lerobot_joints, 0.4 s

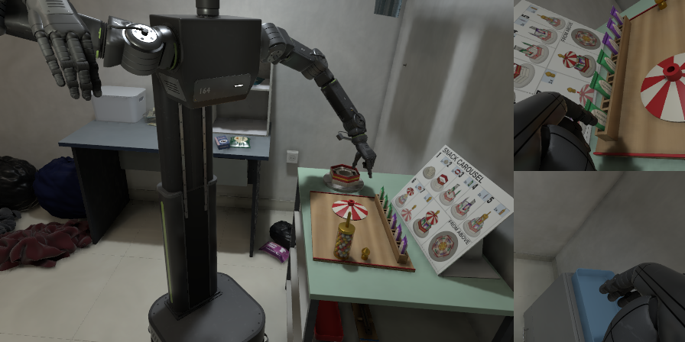R joints 52 114 -28 118 -74 70 -163, 369 -431 601, 0 0 -100, 100 0 0, 81, tips 13 -10 103, 18 89 104, 3 90 105, -11 90 102, -24 88 86. L joints -42 72 -4 70 -21 24 83, 281 586 114, 2 0 -100, -98 18 -2, 57, tips 13 8 104, 14 -88 104, 5 -36 68, -8 -34 56, -18 -33 50. Torso joints 940. Base. Camera 905 -564 720, -66 60 -45, 65 76 5
{"right_j1.pos": 52.2, "right_j2.pos": 113.7, "right_j3.pos": -27.9, "right_j4.pos": 118.5, "right_j5.pos": -74.2, "right_j6.pos": 69.8, "right_j7.pos": -163.2, "right_grip.pos": 100, "right_thumb_x.pos": 12.5, "right_thumb_y.pos": -10.4, "right_thumb_z.pos": 103.3, "right_index_x.pos": 17.8, "right_index_y.pos": 89.0, "right_index_z.pos": 104.3, "right_middle_x.pos": 3.3, "right_middle_y.pos": 89.6, "right_middle_z.pos": 105.3, "right_ring_x.pos": -10.6, "right_ring_y.pos": 89.9, "right_ring_z.pos": 102.2, "right_little_x.pos": -23.7, "right_little_y.pos": 87.8, "right_little_z.pos": 85.8, "left_j1.pos": -42.0, "left_j2.pos": 71.6, "left_j3.pos": -3.6, "left_j4.pos": 70.0, "left_j5.pos": -20.9, "left_j6.pos": 24.1, "left_j7.pos": 83.1, "left_grip.pos": 70, "left_thumb_x.pos": 12.6, "left_thumb_y.pos": 7.7, "left_thumb_z.pos": 104.1, "left_index_x.pos": 14.2, "left_index_y.pos": -87.7, "left_index_z.pos": 104.5, "left_middle_x.pos": 5.0, "left_middle_y.pos": -35.6, "left_middle_z.pos": 67.7, "left_ring_x.pos": -8.0, "left_ring_y.pos": -34.2, "left_ring_z.pos": 55.5, "left_little_x.pos": -17.6, "left_little_y.pos": -33.0, "left_little_z.pos": 49.7, "t1.pos": 939.7, "forward.pos": 0.0, "left.pos": 0.0, "turn_left.pos": 0.0}

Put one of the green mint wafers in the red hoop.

{"right_j1.pos": 52.1, "right_j2.pos": 113.7, "right_j3.pos": -27.9, "right_j4.pos": 118.5, "right_j5.pos": -74.2, "right_j6.pos": 69.8, "right_j7.pos": -163.2, "right_grip.pos": 100, "right_thumb_x.pos": 12.5, "right_thumb_y.pos": -10.3, "right_thumb_z.pos": 103.3, "right_index_x.pos": 17.8, "right_index_y.pos": 89.0, "right_index_z.pos": 104.3, "right_middle_x.pos": 3.3, "right_middle_y.pos": 89.6, "right_middle_z.pos": 105.3, "right_ring_x.pos": -10.6, "right_ring_y.pos": 89.9, "right_ring_z.pos": 102.2, "right_little_x.pos": -23.7, "right_little_y.pos": 87.8, "right_little_z.pos": 85.8, "left_j1.pos": -42.2, "left_j2.pos": 72.3, "left_j3.pos": -3.9, "left_j4.pos": 71.4, "left_j5.pos": -20.4, "left_j6.pos": 22.1, "left_j7.pos": 84.5, "left_grip.pos": 64, "left_thumb_x.pos": 12.9, "left_thumb_y.pos": 0.7, "left_thumb_z.pos": 104.5, "left_index_x.pos": 13.1, "left_index_y.pos": -83.7, "left_index_z.pos": 105.0, "left_middle_x.pos": 5.1, "left_middle_y.pos": -36.7, "left_middle_z.pos": 63.0, "left_ring_x.pos": -8.1, "left_ring_y.pos": -33.9, "left_ring_z.pos": 54.8, "left_little_x.pos": -18.1, "left_little_y.pos": -32.6, "left_little_z.pos": 49.3, "t1.pos": 939.8, "forward.pos": 0.1, "left.pos": -0.2, "turn_left.pos": 0.0}
